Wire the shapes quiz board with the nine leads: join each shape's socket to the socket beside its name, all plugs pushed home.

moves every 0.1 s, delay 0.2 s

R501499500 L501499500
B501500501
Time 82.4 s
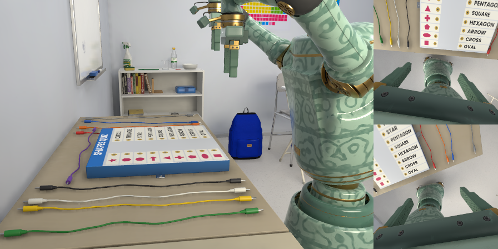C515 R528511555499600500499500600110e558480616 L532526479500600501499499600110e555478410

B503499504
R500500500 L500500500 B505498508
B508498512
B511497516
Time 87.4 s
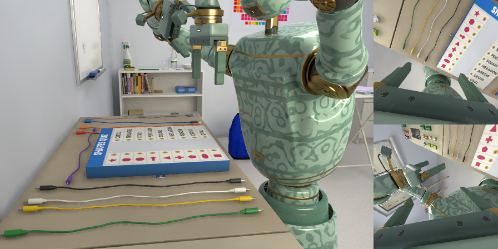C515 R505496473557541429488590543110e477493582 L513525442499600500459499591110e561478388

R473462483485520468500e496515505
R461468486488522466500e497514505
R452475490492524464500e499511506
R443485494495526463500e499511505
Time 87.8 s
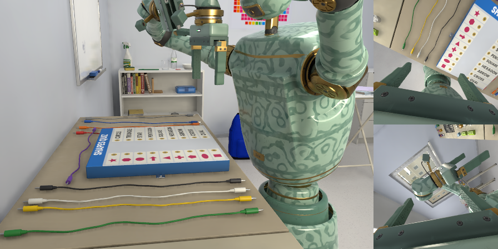C515 R497479464544497410541590517110e476499584 L513526442499600500459499591110e561478387

R438496500497526462500e499510506
R435508505500527460500e500509505
R436518511503527459500e500509505
R442530517506526459500e501506505
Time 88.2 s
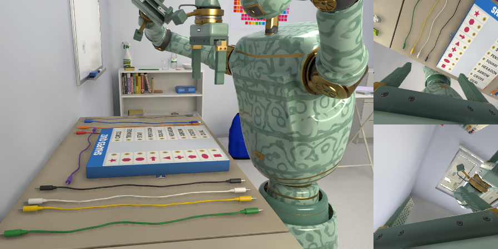C515 R471474462499479402584552488110e476503586 L513526442499600500459499591110e561478387

R449538522507525459500e502503506
R458545527508524460500e502503505
R469550530510523462500e501504504
R481552533512522464500e501502503
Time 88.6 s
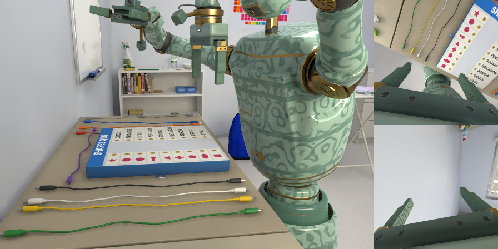C515 R446488470456504410590498456110e476505589 L513525442499600500459499591110e561478388

R491552536514520466500e502500504
R502549537515518469500e502499504
R510545537515516471500e501502503
R515540537516513474500e501501502
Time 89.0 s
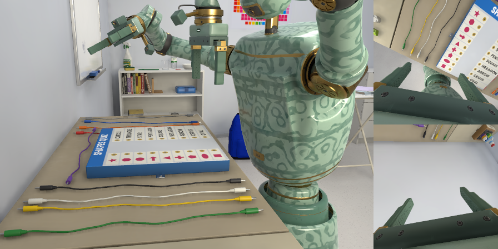C515 R439511484444547432561467428110e477506591 L513525442499600500459499591110e561478387

R520533537517510477500e501501502
R522528536517509479500e501501503
R522522534516507481500e501500502
R522517533515505483500e501502503
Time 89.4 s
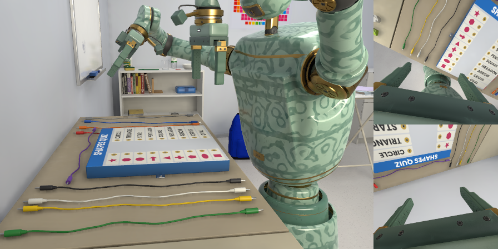C515 R446528500458579456534469411110e478508592 L513525442499600500459499591110e561478388

R521512530514503486500e501500502
R519509526513501488500e501499502
R516506524512500490500e500501500
R514503521510500492500e500501500
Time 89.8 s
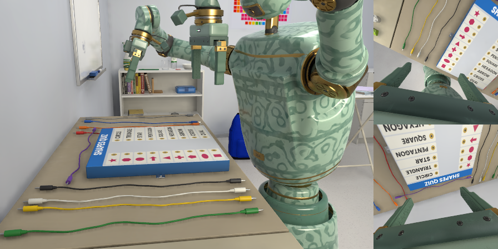C515 R455536514476594478523483404110e478508594 L513526442499600500459499591110e561478387

R512502518508499493500e501499501
R509501515507499494500e501500502
R507500512506499496500
R506500509505499497500e500499500
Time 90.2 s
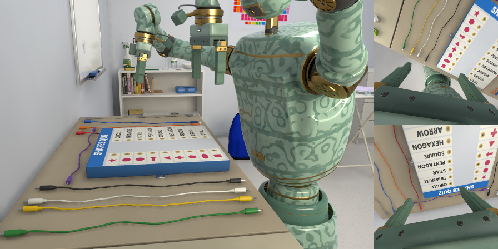C515 R460537523487599491522494403110e479508595 L513526442499600500459499591110e561478388

R505500507503499498500e499503499
R503500504502499498500
hold
hold
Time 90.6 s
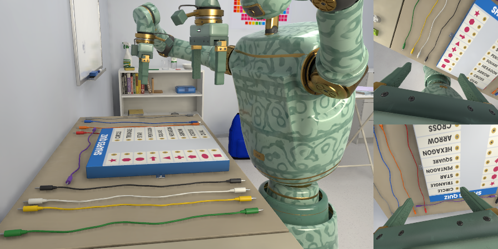C515 R462538527491600497524499403110e479509595 L513526442499600500459499591110e561478387

hold
hold
R488499507499500504460
R474499514499502508460
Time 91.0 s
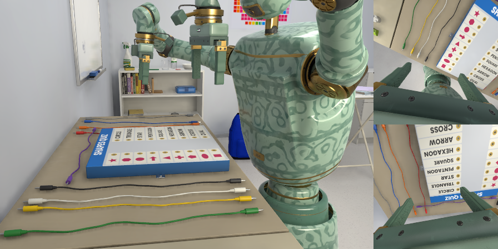C515 R462538527492600498524500403110e479509595 L513525442499600500459499591110e561478387

R462500521498505514460
R455500524497508519460
R454500524497513520500
R457500523499517520500
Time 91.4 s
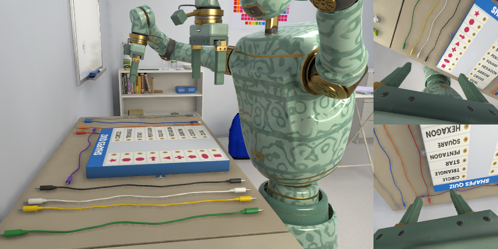C515 R446538535472596496517500401034e482514600 L513525442499600500459499591110e561478387

R462506520500519518500
R468512517501521515500
R473518514502523513500
R478522511503524511500
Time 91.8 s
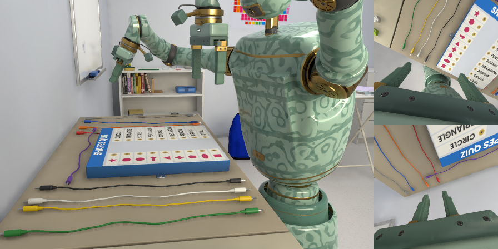C515 R429541544449586507488501401030e483520602 L513525442499600500459499591110e561478387

R482523509503525509500
R485523508503525508500
R487524507504525506500
R488524507504525505500
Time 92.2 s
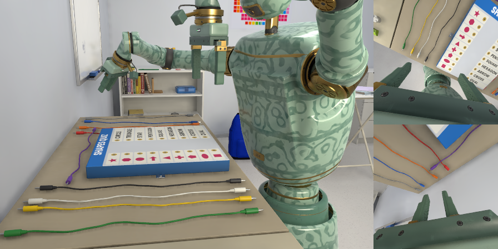C515 R420551548445578531452500412030e479523596 L513525442499600500459499591110e561478387

R488523506503525504500
R489523506503526503500
R489523506503526503500
R489524506502525502500
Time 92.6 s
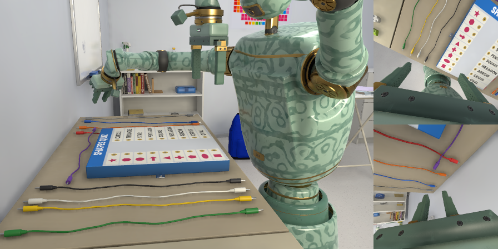C515 R414562551458573554421501438030e473524584 L513525442499600500459499591110e561478388

R488525506501525501500
R489526506501524501500
R493528504501519501500
R497526502500512501500
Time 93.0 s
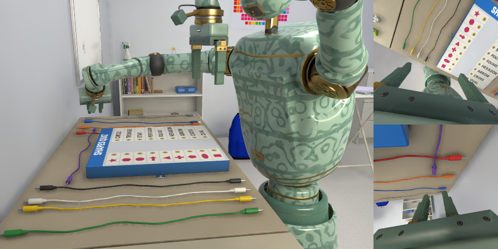C515 R409574554481571568404501473030e468528569 L513525442499600500459499591110e561478388

R499515501500506500500
hold
hold
hold
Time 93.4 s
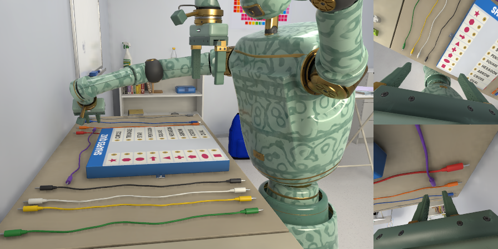C515 R408581555490570570401501485030e468532562 L513525442499600500459499591110e561478388

hold
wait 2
R501498500
hold
hold
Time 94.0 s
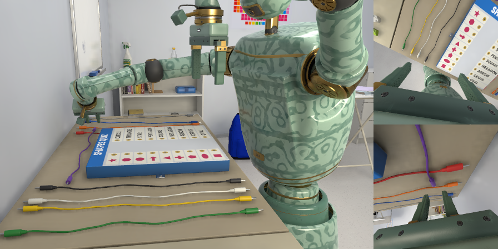C515 R408581554490570570401501485030e468532562 L513525442499600500459499591110e561478387

hold
R501507499
R501513497499500501500
R501516497
R501516499
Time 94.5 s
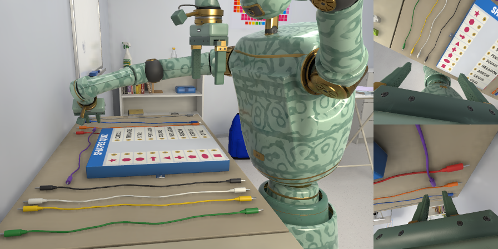C515 R408583554490571570401500485030e468533562 L513525442499600500459499591110e561478387

R501513500
R501509500
R501505500
hold
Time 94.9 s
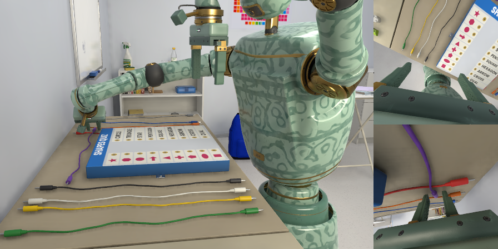C515 R408589554489571570401500485030e468536561 L513525442499600500459499591110e561478387

hold
R501504500499501500470
hold
hold
hold
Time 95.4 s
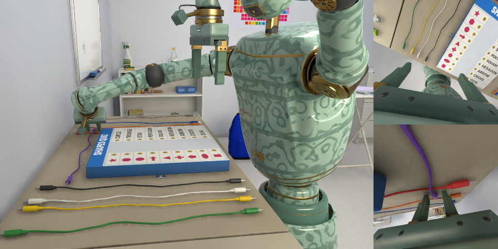C515 R408589554489570570401499485030e468536560 L513525442499600500459499591110e561478387

hold
hold
hold
hold
R500501501
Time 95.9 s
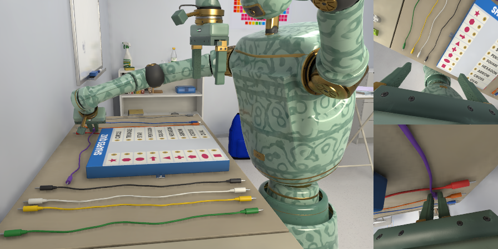C515 R408589553489570570401499486010e468536560 L513525442499600500459499591110e561478387

R500490500497500499500
R502475498494501499500
R511463490487503499500
R519461482480505498500
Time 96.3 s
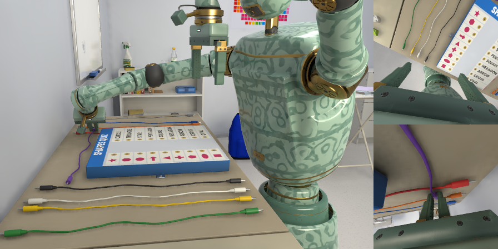C515 R408586553490573568401500486010e468533563 L513526442499600500459499591110e561478387

R523466477476506497500
R524473475474506497500
R525478475474506498500
R525482475474506499500
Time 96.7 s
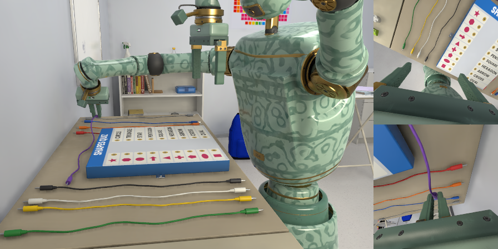C515 R416571545496590543400499492010e469523575 L513525442499600500459499591110e561478387

R525486474474506499500
R525490473474506499500
R526495472473506500500
R527498472473506501500
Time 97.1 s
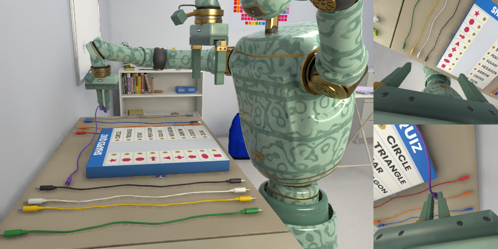C515 R427564534499600506400499501010e474522587 L513525442499600500459499591110e561478387

R528499472474506502500
R528500470473506502500
R529500468473505503500
R530501467474505503500
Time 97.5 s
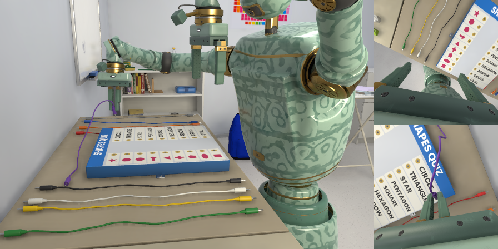C515 R439563522495594467401499511010e481529600 L513525442499600500459499591110e561478387

R529509464476505504500
R524516463479505504500
R514521469486503502500
R504522479
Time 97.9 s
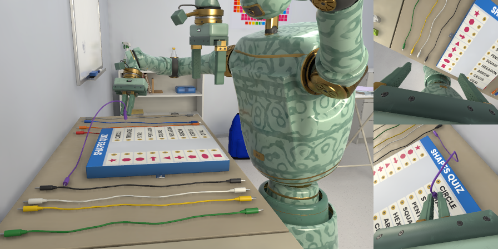C515 R451566507487576437402499518010e488535607 L513525442499600500459499591110e561478387

R500514490
R500505497
hold
hold
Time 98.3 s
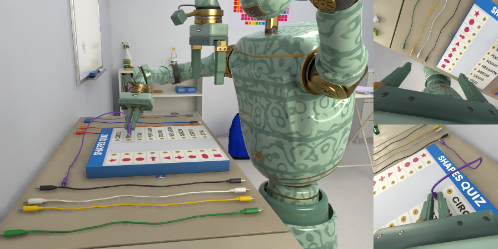C515 R453573499486570430402500520010e487539605 L513526442499600500459499591110e561478387

hold
hold
hold
R500500500
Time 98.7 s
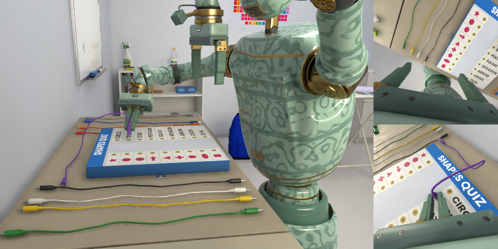C515 R453573499486570431402500520010e487539605 L513525442499600500459499591110e561478387

R499502499
R499504499
R500505500
R500505501
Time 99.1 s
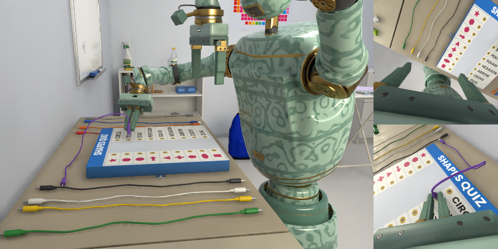C515 R453574499486570430402500520010e487540604 L513525442499600500459499591110e561478387

R500505501
hold
R501502500
hold
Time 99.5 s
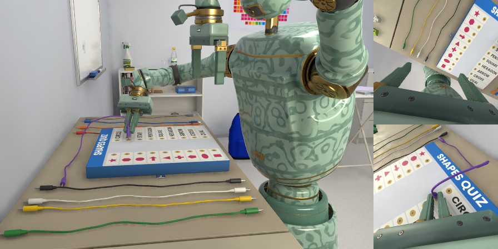C515 R453576499485570430402500520010e488541604 L513525442499600500459499591110e561478387

hold
hold
R501506500e499498500
R501510500
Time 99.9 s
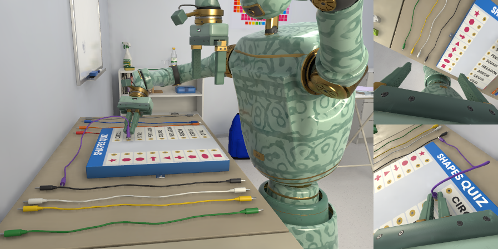C515 R453576499485570430402500520010e488541604 L513525442499600500459499591110e561478387

R501512500
R501514500
R501513501
R501511501
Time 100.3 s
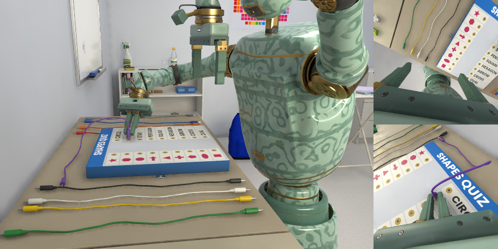C515 R453577499485569429402499520010e488541605 L513525442499600500459499591110e561478387

R501504501
R501499501
R501500501
R501502501
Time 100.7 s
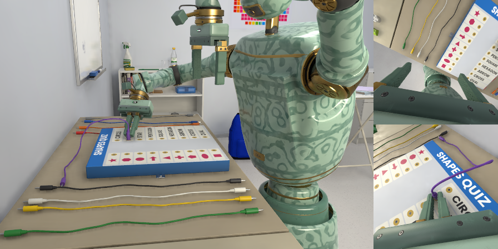C515 R452578499485570430402500520010e488541604 L513526442499600500459499591110e561478387

hold
R501503501
hold
hold
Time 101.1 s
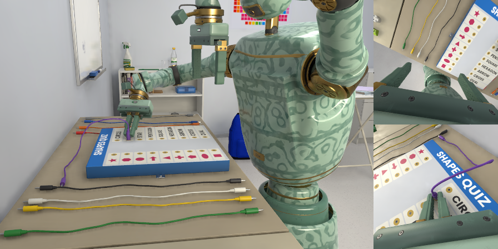C515 R452578499485570430402500520010e488541605 L513525442499600500459499591110e561478387

R501503501501499500511
hold
hold
hold
R502494504
